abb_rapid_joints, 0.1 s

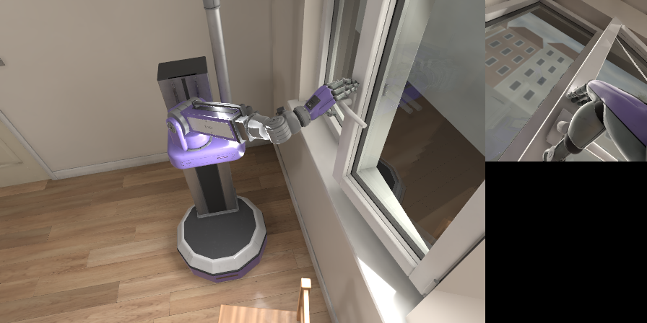R joints -39 109 20 97 -61 -76, 347 518 1382, -22 90 -38, -9 37 93, 93, tips 15 -10 122, 21 103 119, 4 105 123, -13 105 119, -28 102 98. Torso joints 690. Camera 1080 145 1944, -69 4 -72, 15 98 -9
MoveAbsJ [-39.3,109.3,19.8,96.8,-61.5,-75.9], vmax, fine, tool0;
g_MoveTo 93.1;
Set_thumb [15.0,-10.1,121.9];
Set_index [21.2,103.4,119.0];
Set_middle [3.9,105.2,123.0];
Set_ring [-12.5,105.4,119.5];
Set_little [-28.3,101.5,98.4];
Set_torso [690.1];

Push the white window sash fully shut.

MoveAbsJ [-43.9,107.9,35.6,98.1,-56.5,-79.1], vmax, fine, tool0;
Set_thumb [14.8,-9.7,122.0];
Set_middle [3.9,105.1,122.9];
Set_ring [-12.6,105.3,119.5];
